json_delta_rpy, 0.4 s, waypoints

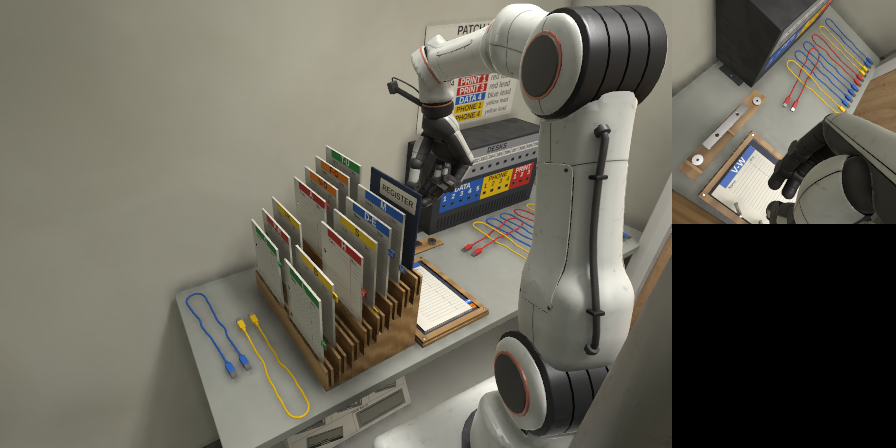R 550 -156 269, -11 48 -87, 7 -87 -49, 12, tips 21 50 176, 34 83 178, 9 83 178, -14 56 93, -31 56 84. Base. Camera -100 373 705, 76 -37 -53, -44 -90 -1

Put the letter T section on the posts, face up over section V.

{"arm": {"position": {"x": 38.3, "y": 91.4, "z": 114.4}, "rotation": {"roll": -26.2, "pitch": -4.9, "yaw": 1.2}, "grip": 0.08, "thumb": {"thumb_x": 0.1, "thumb_y": 0.7, "thumb_z": 0.0}, "index": {"index_x": 0.2, "index_y": -0.4, "index_z": -0.5}, "middle": {"middle_x": -0.6, "middle_y": 0.2, "middle_z": -0.4}, "ring": {"ring_x": 0.0, "ring_y": 0.0, "ring_z": 0.2}, "little": {"little_x": 0.6, "little_y": 0.0, "little_z": 0.5}}}
